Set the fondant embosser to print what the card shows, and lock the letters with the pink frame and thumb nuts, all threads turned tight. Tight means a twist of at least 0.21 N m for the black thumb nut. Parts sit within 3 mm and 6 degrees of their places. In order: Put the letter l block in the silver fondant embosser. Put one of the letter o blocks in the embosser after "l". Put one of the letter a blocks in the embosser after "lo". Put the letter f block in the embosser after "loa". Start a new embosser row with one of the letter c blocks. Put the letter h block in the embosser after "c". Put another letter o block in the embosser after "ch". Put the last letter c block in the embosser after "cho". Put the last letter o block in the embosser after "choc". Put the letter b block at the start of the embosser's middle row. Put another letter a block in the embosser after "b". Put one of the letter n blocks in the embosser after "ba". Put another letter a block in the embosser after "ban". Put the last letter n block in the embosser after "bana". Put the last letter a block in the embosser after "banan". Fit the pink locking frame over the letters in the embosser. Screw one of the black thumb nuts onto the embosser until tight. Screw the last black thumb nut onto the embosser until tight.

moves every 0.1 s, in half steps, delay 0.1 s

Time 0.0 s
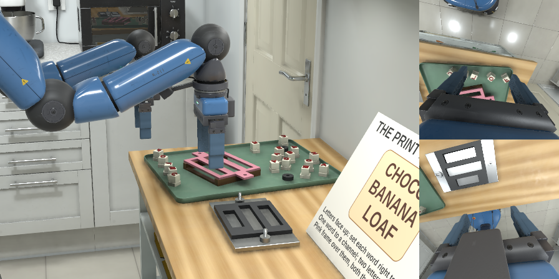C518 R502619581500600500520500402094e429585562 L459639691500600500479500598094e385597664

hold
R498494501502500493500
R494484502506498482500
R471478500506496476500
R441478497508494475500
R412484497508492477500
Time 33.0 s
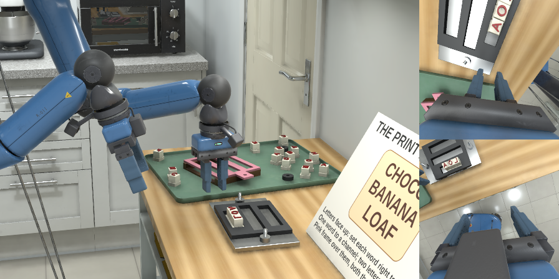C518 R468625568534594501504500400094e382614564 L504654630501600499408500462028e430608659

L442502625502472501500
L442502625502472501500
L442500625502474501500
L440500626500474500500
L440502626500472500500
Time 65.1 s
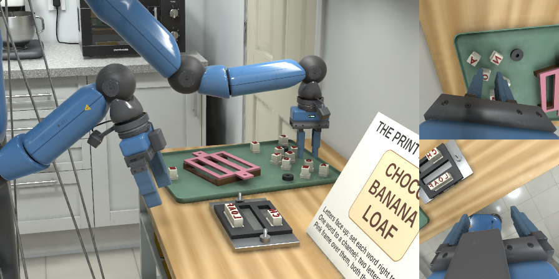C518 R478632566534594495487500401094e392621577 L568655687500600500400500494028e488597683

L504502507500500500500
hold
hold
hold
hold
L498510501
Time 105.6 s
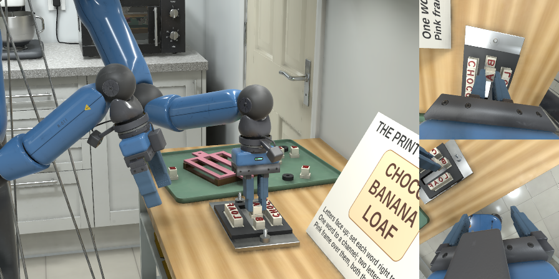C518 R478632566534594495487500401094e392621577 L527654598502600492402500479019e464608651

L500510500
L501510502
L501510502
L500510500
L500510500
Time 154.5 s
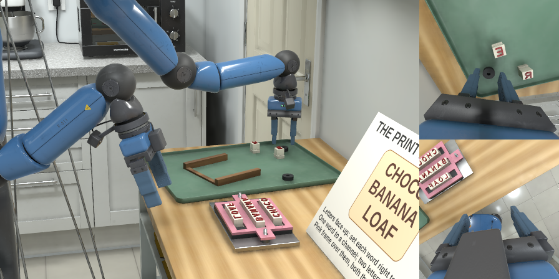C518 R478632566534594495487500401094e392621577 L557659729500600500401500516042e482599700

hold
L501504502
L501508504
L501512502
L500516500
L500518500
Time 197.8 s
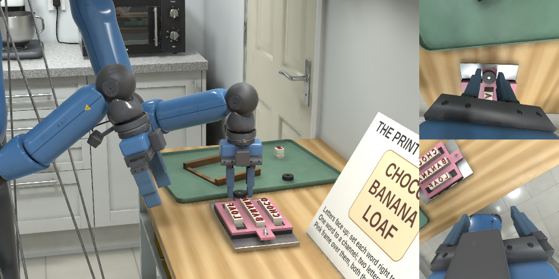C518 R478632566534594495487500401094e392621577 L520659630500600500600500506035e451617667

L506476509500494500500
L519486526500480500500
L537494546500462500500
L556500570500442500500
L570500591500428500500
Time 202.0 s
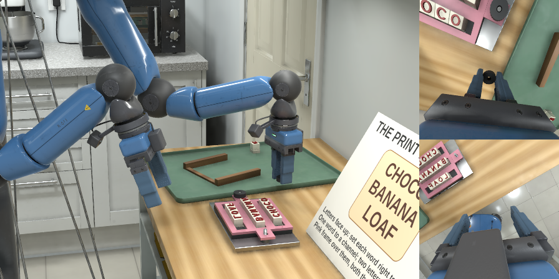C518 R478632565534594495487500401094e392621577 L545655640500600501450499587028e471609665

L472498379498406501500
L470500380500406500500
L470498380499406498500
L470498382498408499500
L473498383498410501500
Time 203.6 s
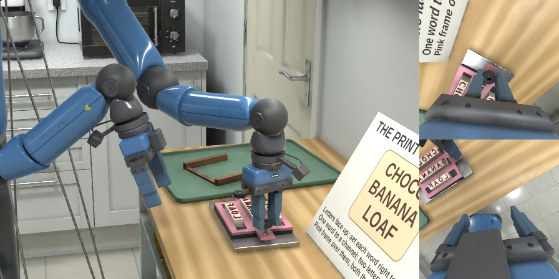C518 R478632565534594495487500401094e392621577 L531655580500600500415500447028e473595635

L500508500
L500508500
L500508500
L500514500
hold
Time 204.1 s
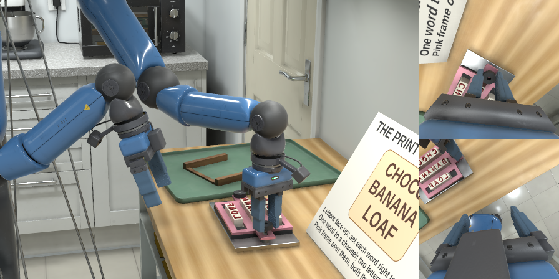C518 R477632566534594495487500401094e392621577 L531656580500600500415500447028e473595635

L502496501
hold
hold
hold
L501490502
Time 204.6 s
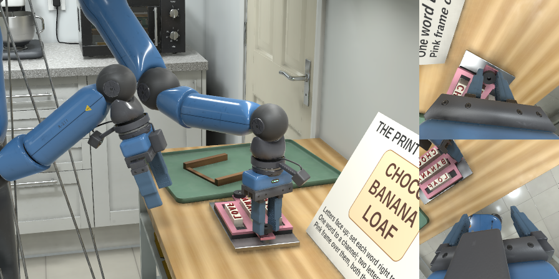C518 R478632565534594495487500401094e392621577 L531658580500600500415500447028e473595635

hold
L500502500
L500506500
L500508500
hold
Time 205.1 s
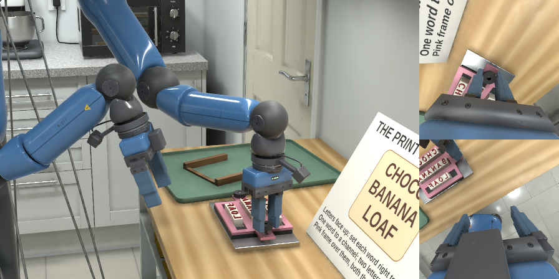C518 R478632566534594495487500401094e392621577 L531656580500600500415500447028e473595635

hold
hold
L499508498
L500506500
L501502502
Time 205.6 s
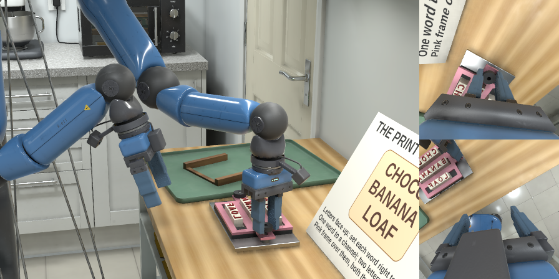C518 R478632565534594495487500401094e392621577 L531657580500600500415500447028e473595635

L499502504
L499504502
L499506502
L499508502
L499510502
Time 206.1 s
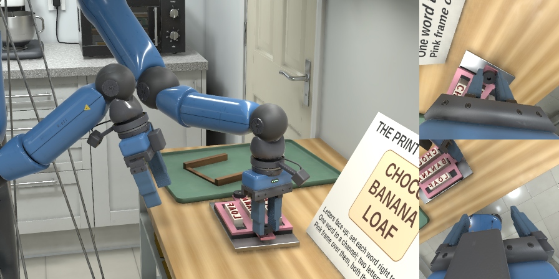C518 R478632565534594495487500401094e392621577 L531658580500600500415500447028e473595635

L499512502
L499510502502500501500
hold
hold
L499508502
hold
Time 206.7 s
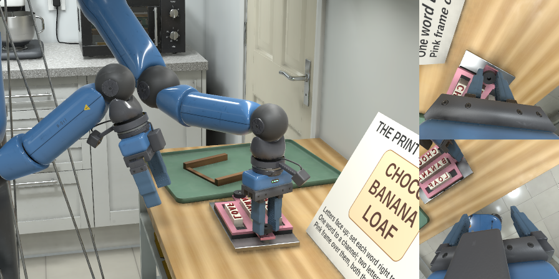C518 R477632566534594495487500401094e392621577 L531658580500600500415500447028e474594635

L502500499500500500500
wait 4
L498502501500528500500
L498502499498560501500
L496504499498588501500
L496504501500606500500
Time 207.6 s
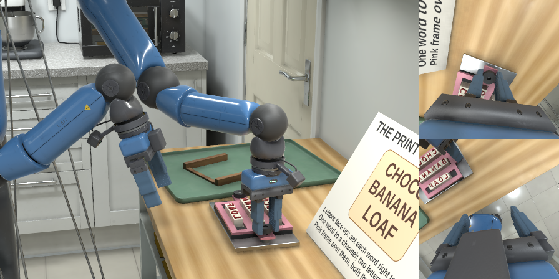C518 R478632566534594495487500401094e392621577 L531658580500600500406500467028e473595635

L496504501500614500500
L496504501500616500500
L498502501500618500500
L498502501500618500500
L498502501500616500500
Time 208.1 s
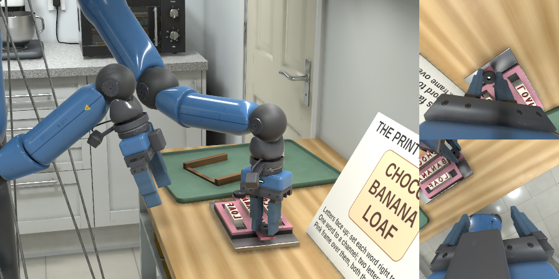C518 R478632566534594495487500401094e392621577 L531658580500600500425500566028e473595635

R500500500 L498502501500616500500
L498502501500616500500
L498502501500618500500
L500502500500618500500
L500502500500616500500
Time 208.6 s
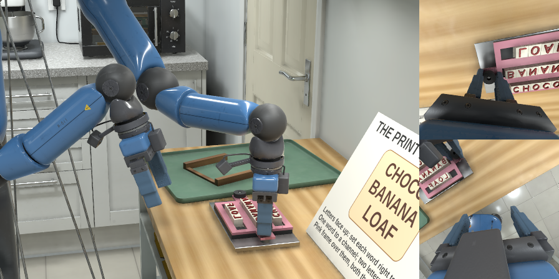C518 R478632566534594495487500401094e392621577 L531658580500600500525500597028e473595636

L500502500500616500500
L500502500500616500500
L500502500500616500500
L499502498499616498500
L499502498499616498500
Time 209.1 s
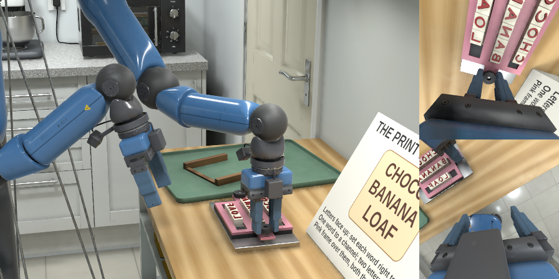C518 R478632566534594495487500401094e392621577 L531658580500600500598500521028e473595635

L499502498500616500500
L499502498500618500500
L498502499498616501500
L498502499498616501500
L498502499500616500500
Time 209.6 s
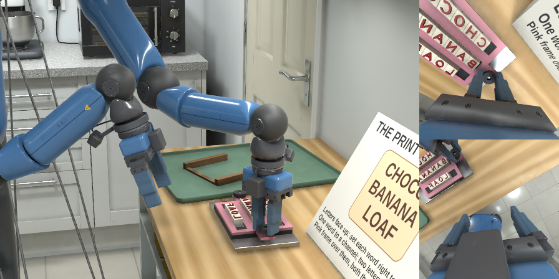C518 R478632566534594495487500401094e392621577 L531658580500600500563500422028e473595635

L497502497500616500500
L497502497498614501510
L498502499498596501507
L498502499500572500500
L498502499500540500500
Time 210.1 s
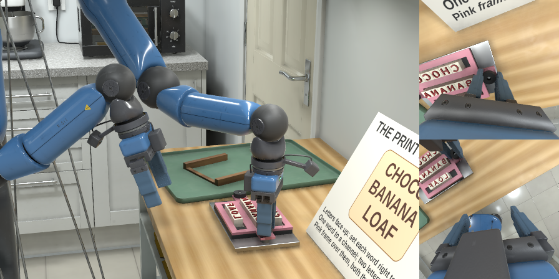C518 R478632566534594495487500401094e392621577 L531658580500600500465500406028e474595635

hold
hold
hold
hold
hold
L500498500500472500500
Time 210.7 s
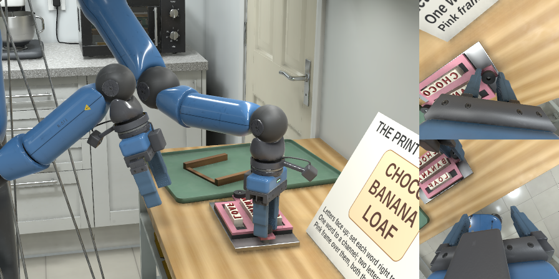C518 R478632566534594495487500401094e392621577 L531658580500600500449500414035e473595635

L501498502500438500500
L501500502500412500500
L500500500500394500500
L498500501500386500500
L498498501500384500500
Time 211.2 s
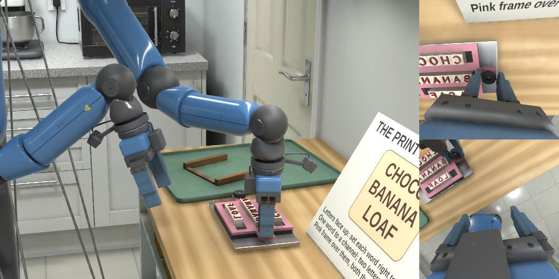C518 R478632566534594495487500401094e392621577 L531658580500600500509500400035e473595635

L499500502500384500500
L500500500500384500500
L500500500501384502500
L498498501501384502500
L498500501500382500500
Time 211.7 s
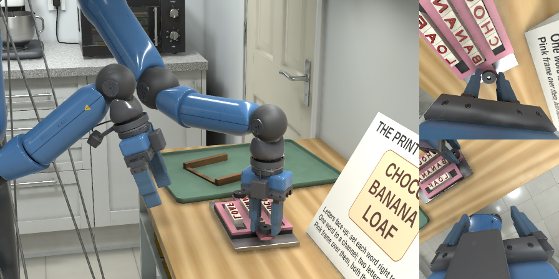C518 R478632566534594495487500401094e392621577 L531658580500600500593500463035e473595635

L500500500500382500500
L500500500500384500500
L500498500500384500500
L498500501500384500500
L498500501500384500500
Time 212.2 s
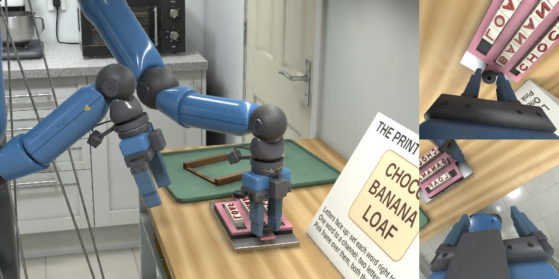C518 R478632566534594495487500401094e392621577 L531658580500600500575500567035e473595635

L500500500500386500500
L500498500500384500500
L500498500500384500500
L500500500498384501500
L500500500498384501500
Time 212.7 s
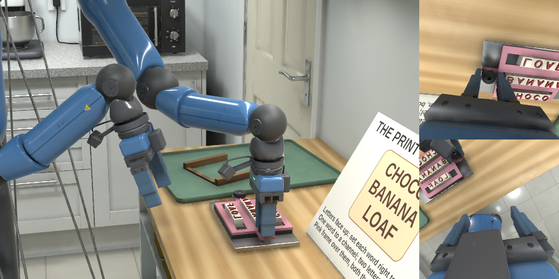C518 R478632566534594495487500401094e392621577 L531658580500600500475500597035e473595635

L500500500501384502500
L500498500501384502500
L500498500500384500500
L500500500500384500500
L500500500500388500487
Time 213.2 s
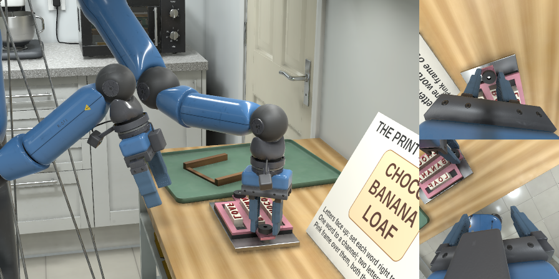C518 R478632566534594495487500401094e392621577 L531658580500600500402500521035e473595635

L500498500500404500500
L500498500500426500500
L498500501500458500500
hold
L498500501500498500500
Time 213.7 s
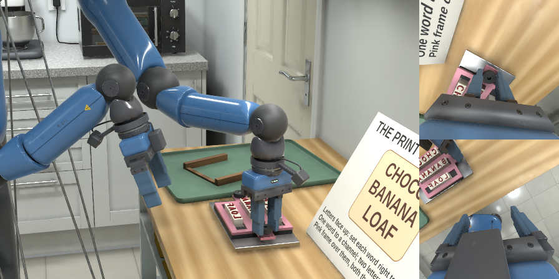C518 R478632566534594495487500401094e392621577 L531658580500600499416499446029e473595635

hold
L498500501500500500490
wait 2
L498500501500530500500
L498500501500562500500
L498500501500588500500
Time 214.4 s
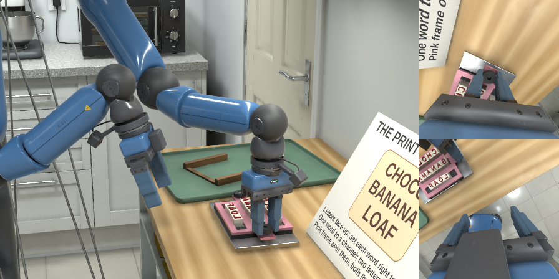C518 R478632566534594495487500401094e392621577 L531658580500600499409499459029e473595635

L498500501500608500500
L498500501499616498500
L500500500499616498500
L500500500500616500500
L500500500499616498500
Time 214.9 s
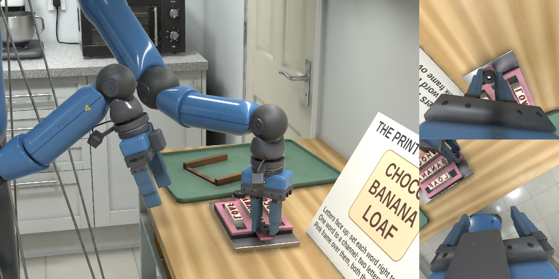C518 R478632566534594495487500401094e392621577 L531658580500600500417500556029e473595635

L500500500499616498500
L500500500500616500500
L500500500500618500500
L500500500500616500500
L500500500500616500500
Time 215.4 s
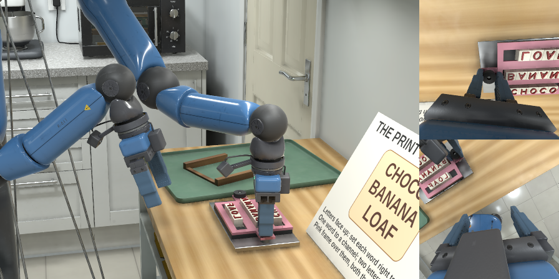C518 R478632566534594495487500401094e392621577 L531658580500600500514500599029e473595635

L500500500500616500500
L500500500498616501500
L499500498498616501500
L499500498500616500500
L499500498500616500500
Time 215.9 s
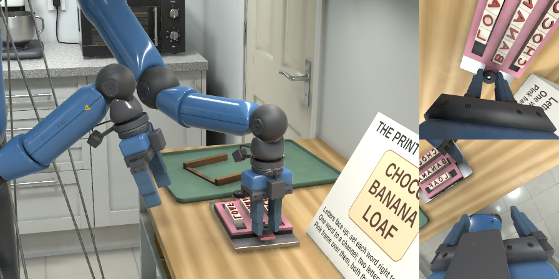C518 R478632566534594495487500401094e392621577 L531658580500600500594500533029e473595635

L499500498498616501500
L499500498498616501500
L499500498500616500500
L499500498500618500500
L498500499498618501500
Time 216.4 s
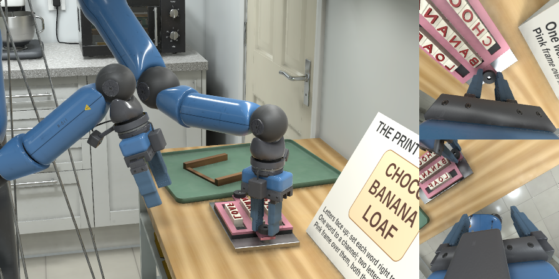C518 R478632566534594495487500401094e392621577 L531658580500600500572500431029e473595635

L498500499498616501500
L498500499500616500500
L498500499500612500510
L498500501498596501506
L498500501498576501500
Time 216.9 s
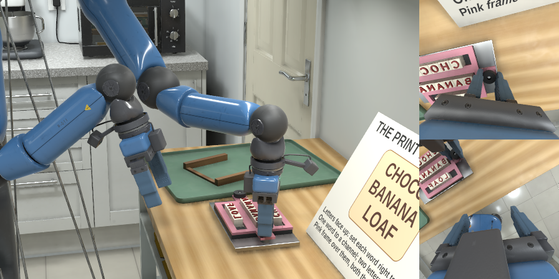C518 R478632566534594495487500401094e392621577 L531658580500600500473500404029e473595635

L498500501500542500500
L498500499500514500500
L500500500
hold
hold
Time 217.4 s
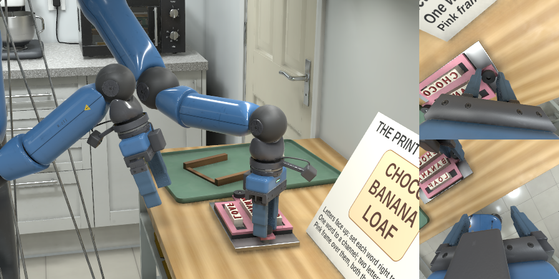C518 R478632566534594495487500401094e392621577 L531658580500600500448500414035e473595635

hold
L500500500500470500500
L500498500500438500500
L500498500500412500500
L500500500500394500500
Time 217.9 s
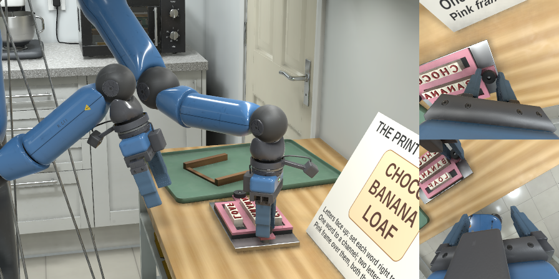C518 R478632566534594495487500401094e392621577 L531658580500600500478500403035e473595635

L500500500500386500500
L500500500500384500500
L500500500500384500500
L498500501500384500500
L498498501500382500500
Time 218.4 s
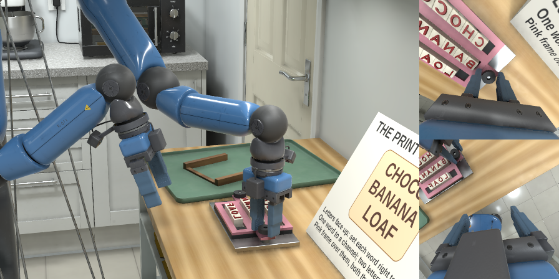C518 R478632566534594495487500401094e392621577 L531659580500600500576500435035e473595635

L500498500501384502500
L500500500501384502500
L500500500500384500500
L500500500500384500500
L500498500500384500500
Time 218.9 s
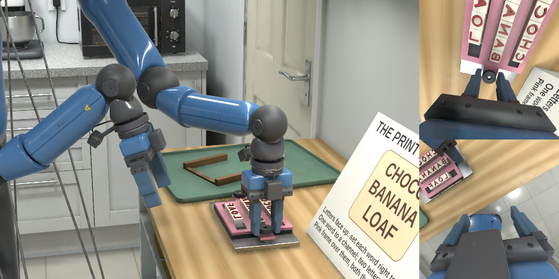C518 R478632566534594495487500401094e392621577 L531658580500600500592500538035e473595635

L500498500500384500500
L500500500500384500500
L498500501500384500500
L500498500500384500500
L500500500500384500500
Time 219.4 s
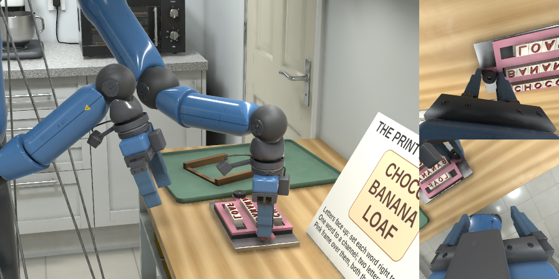C518 R478632566534594495487500401094e392621577 L531658580500600500507500600035e473595635

L501500502500384500500
L500500500500384500500
L500498500498384501500
L500498500498384501500
L498500501500384500500
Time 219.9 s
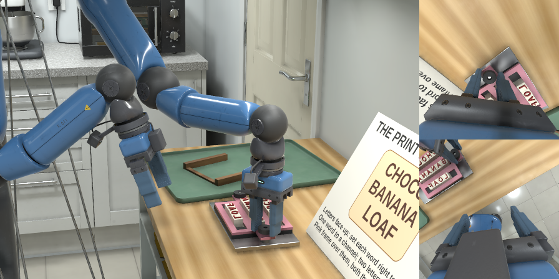C518 R478632566534594495487500401094e392621577 L531658580500600499414500551035e473595635

L498500501500384500500
L500500500500388500488
L500500500501404502500
L500500500501426502500
L500500500500458500500
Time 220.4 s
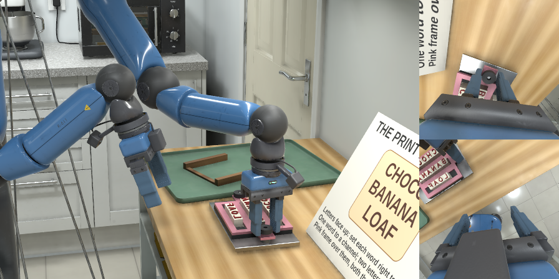C518 R478632566534594495487500401094e392621577 L531658580499600500410499456030e473595635

hold
L500498500500498500500
hold
L500500500500500500490
hold
hold
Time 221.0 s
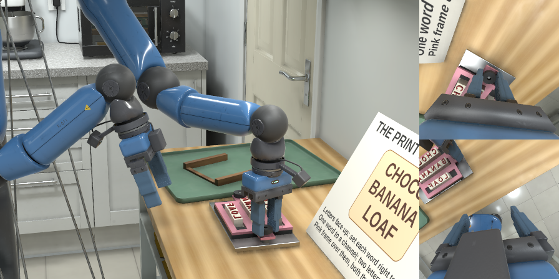C518 R478632566534594495487500401094e392621577 L531658580500600500416499445029e473595635

L500500500500530500500
L500500500500562500500
L500500500499588498500
L500500500499606498500
L500500500500614500500
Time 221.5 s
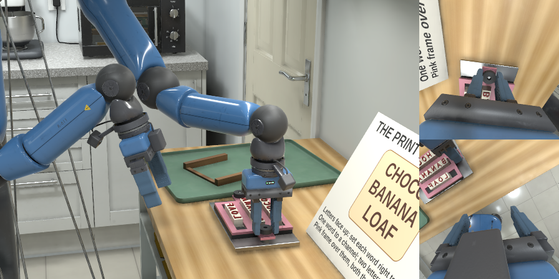C518 R478632566534594495487500401094e392621577 L531658580500600500400500494029e473595635

L500500500500616500500
L500500500499616498500
L500500500499616498500
L500500500500616500500
L500500500500616500500
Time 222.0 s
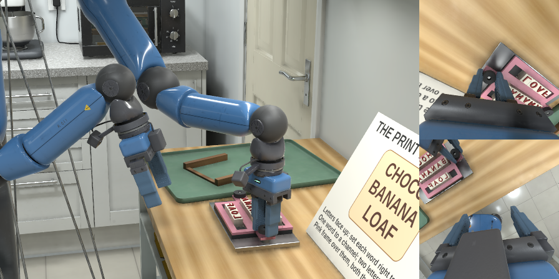C518 R478632566534594495487500401094e392621577 L531659580500600500449500586029e473595635

L500500500498618499500
L500500500498616501500
L500500500500616500500
L500500500498616501500
L500500500498616501500
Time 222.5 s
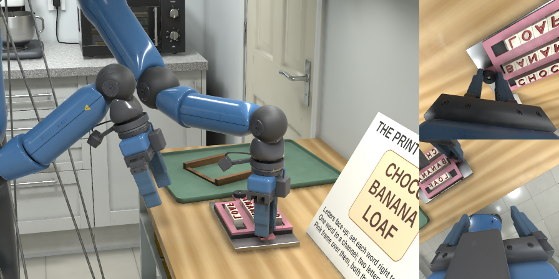C518 R478632566534594495487500401094e392621577 L531659580500600500554500584029e473595635

L500500500500616500500
L500500500500616500500
L499500498498618501500
L499500498498618501500
L499500498498616501500
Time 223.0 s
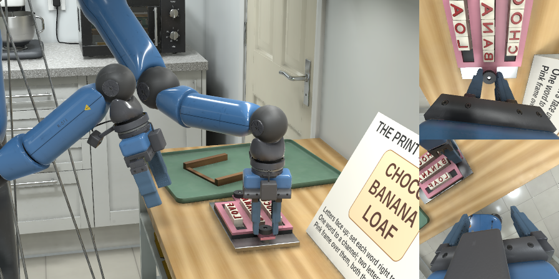C518 R478632566534594495487500401094e392621577 L531659580500600500599500489029e473595635

L500500500500616500500
L500500500500616500500
L499500498500616500500
L499500498500616500500
L500500500498616501500
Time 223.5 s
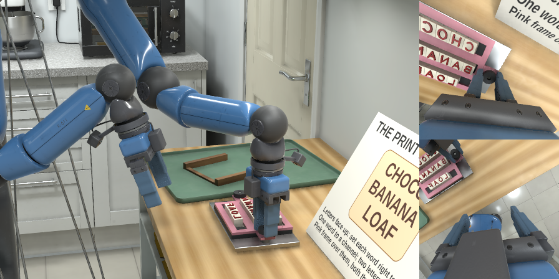C518 R478632566534594495487500401094e392621577 L531659580500600500535500406029e473595635

L500500500498612501510
L500500500500596500506
L500500500499576498500
L500500500498542501500
L498498501500514500500
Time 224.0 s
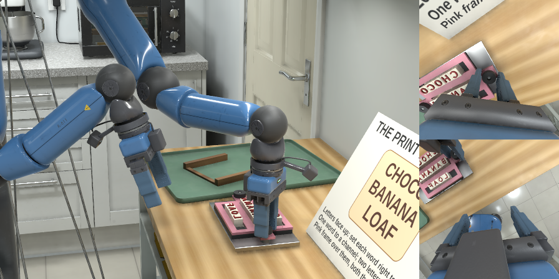C518 R478632566534594495487500401094e392621577 L531659580500600500451500413035e473595635

L500498500500502500500
hold
L500500500
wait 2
L500500500500470500500
L500500500500438500500
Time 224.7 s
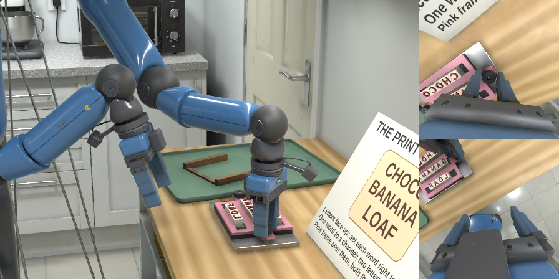C518 R478632566534594495487500401094e392621577 L531659580500600500449500414035e473595635

L500498500500412500500
L498498501500394500500
L498500501500386500500
L500500500500384500500
L500500500501384502500
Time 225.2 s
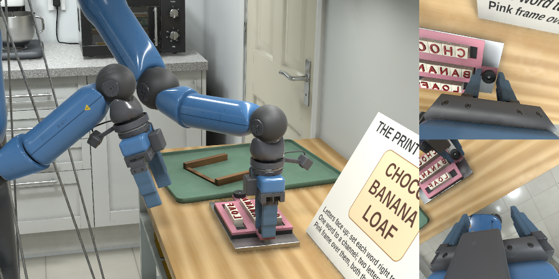C518 R478632566534594495487500401094e392621577 L531659580500600499530499405035e473595635

L500500500501384502500
L500500500500384500500
L500498500500384500500
L498498501500384500500
L498500501501382502500
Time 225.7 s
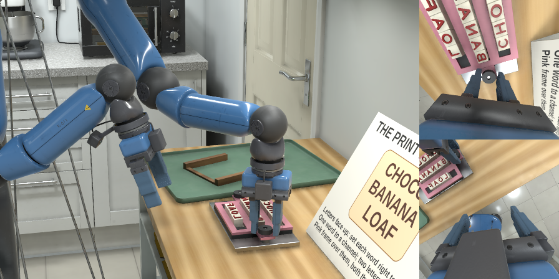C518 R478632566534594495487500401094e392621577 L531659580500600499599500484035e473595635

L498500501501384502500
L500500500500384500500
L500500500500384500500
L500500500500384500500
L501498502500384500500
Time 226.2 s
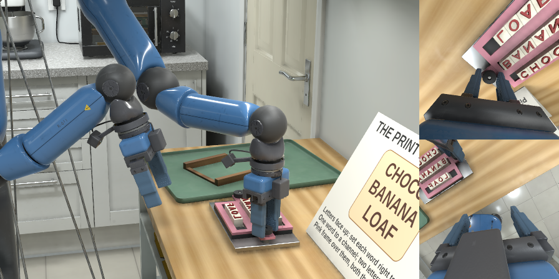C518 R478632566534594495487500401094e392621577 L531659580500600500558500581035e473595635

L500498500500384500500
L500500500501384502500
L500500500500384500500
L500500500500384500500
L500500500500384500500
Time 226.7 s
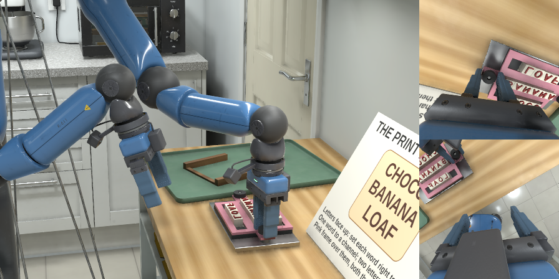C518 R478632566534594495487500401094e392621577 L531659580500600500454500589035e473595635

L500498500500384500500
L500498500500384500500
L500500500500384500500
L500500500500388500488
L500498500500404500500
